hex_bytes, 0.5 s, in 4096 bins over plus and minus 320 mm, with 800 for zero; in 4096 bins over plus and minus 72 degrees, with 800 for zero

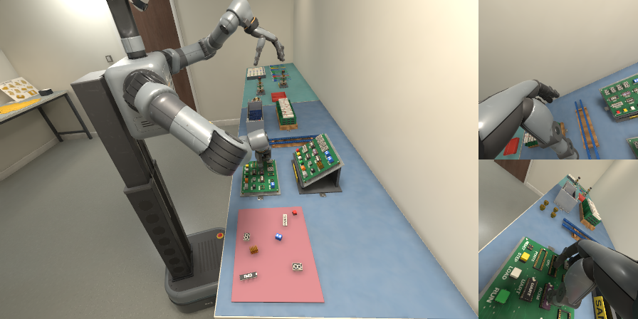R 34 615 850, 0 100 -2, 24 2 97, 28, tips 15 15 123, 26 75 125, 6 44 75, -13 40 66. L 106 186 1020, 0 100 0, -98 0 -22, 96, tips 17 13 122, 29 -106 123, 6 -107 125, -18 -107 121. Base. Camera 1509, -7 56 83, 99 12 0

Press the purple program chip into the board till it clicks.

7E76FB70E8057FF8CFCC67F781A8007FB7D8800800800800800800800800800800800800800000800800800800800800800800800800800800800800800
